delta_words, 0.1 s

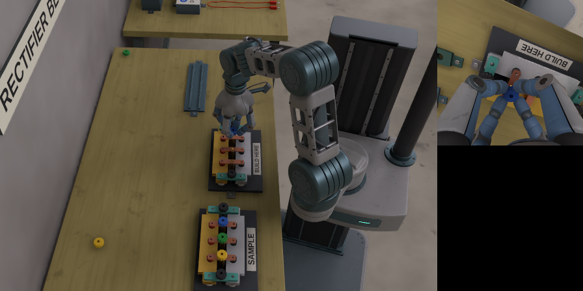R 56 1035 994, 0 100 0, -43 0 -90, 21, tips 0 -18 157, 20 0 157, 0 22 157, -19 0 157. Base. Camera 1122, 1 75 67, 100 -1 0

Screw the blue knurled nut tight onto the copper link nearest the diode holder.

R left 1 down 1 near 2 ccw 1 close 15t500509496i485500493m500486493r516500492 B500500500
